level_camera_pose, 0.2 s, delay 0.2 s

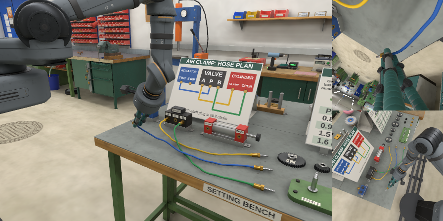R -117 348 831, -34 78 53, 45 63 -63, 10. Camera 1283, 0 34 94, 100 0 0
R471587458466578553545563437010

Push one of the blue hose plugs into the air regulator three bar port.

R467587474491576565514565425000
